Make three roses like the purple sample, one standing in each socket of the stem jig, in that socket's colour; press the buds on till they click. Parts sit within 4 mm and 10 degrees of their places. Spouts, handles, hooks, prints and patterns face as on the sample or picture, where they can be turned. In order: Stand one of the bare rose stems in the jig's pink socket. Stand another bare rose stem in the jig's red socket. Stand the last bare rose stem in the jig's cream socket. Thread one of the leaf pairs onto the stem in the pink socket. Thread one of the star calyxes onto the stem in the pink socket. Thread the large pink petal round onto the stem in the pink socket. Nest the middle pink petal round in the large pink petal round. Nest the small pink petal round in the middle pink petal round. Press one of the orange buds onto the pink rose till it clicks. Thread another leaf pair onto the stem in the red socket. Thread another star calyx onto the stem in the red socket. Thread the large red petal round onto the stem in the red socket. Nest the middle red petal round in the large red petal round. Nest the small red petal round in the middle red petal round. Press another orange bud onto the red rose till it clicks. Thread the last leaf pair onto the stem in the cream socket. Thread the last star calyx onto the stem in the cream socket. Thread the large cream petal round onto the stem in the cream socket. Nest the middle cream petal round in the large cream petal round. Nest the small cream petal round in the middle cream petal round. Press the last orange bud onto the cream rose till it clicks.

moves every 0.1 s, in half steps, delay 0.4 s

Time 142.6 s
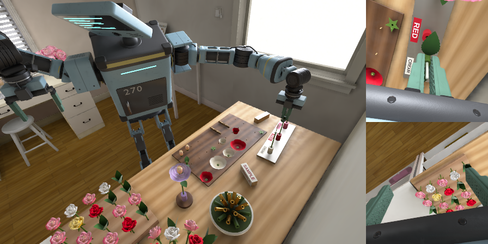C539 R367589384499600500593501537110e308542433 L615653435500600500577500436009e572596498

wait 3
L500480500
L496458499
L480436499500498500500
L461428497500496500500
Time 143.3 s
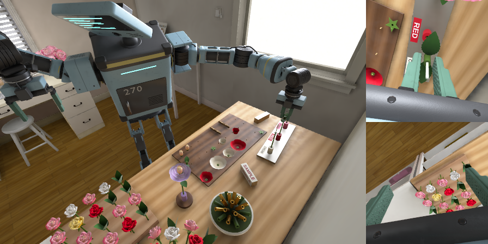C539 R367589384499600500593501537110e308542433 L615653435500600500577500436019e572596498

L432444493500496500500e503478527
L407474489500496500526
L396502488500494500500
L393520487501494502500
